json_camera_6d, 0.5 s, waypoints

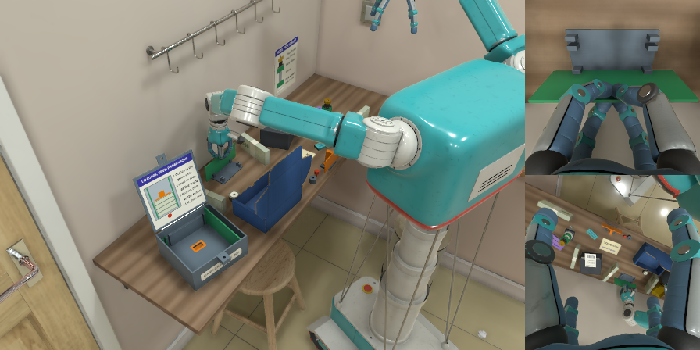R 354 -419 1190, 0 75 66, -82 38 -42, 126, tips 0 -73 123, 72 0 123, 0 72 123, -72 0 123. L -144 -66 1502, -3 74 67, 19 66 -72, 2, tips 0 7 122, 8 0 123, 0 -8 122, -8 0 123. Base. Camera 1011, 0 -75 -66
{"right": {"position": [0.354, -0.419, 1.190], "rotation": [0.569, 0.542, -0.619, -0.822, 0.378, -0.425], "gripper": 0.126, "thumb": [0.000, -0.073, 0.123], "index": [0.072, 0.000, 0.123], "middle": [0.000, 0.072, 0.123], "ring": [-0.072, 0.000, 0.123]}, "left": {"position": [-0.144, -0.066, 1.502], "rotation": [0.981, -0.111, 0.160, 0.193, 0.663, -0.723], "gripper": 0.002, "thumb": [0.000, 0.007, 0.122], "index": [0.008, 0.000, 0.123], "middle": [0.000, -0.008, 0.122], "ring": [-0.008, 0.000, 0.123]}, "base": [0.000, 0.000, 0.000]}

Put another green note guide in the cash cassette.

{"right": {"position": [0.354, -0.419, 1.191], "rotation": [0.569, 0.542, -0.618, -0.822, 0.378, -0.425], "gripper": 0.126, "thumb": [0.000, -0.073, 0.123], "index": [0.072, 0.000, 0.123], "middle": [0.000, 0.072, 0.123], "ring": [-0.072, 0.000, 0.123]}, "left": {"position": [-0.142, -0.088, 1.480], "rotation": [0.982, -0.105, 0.154, 0.185, 0.664, -0.725], "gripper": 0.000, "thumb": [0.000, -0.018, 0.101], "index": [-0.028, 0.000, 0.088], "middle": [0.000, 0.026, 0.090], "ring": [0.029, 0.000, 0.088]}, "base": [0.000, 0.000, 0.000]}
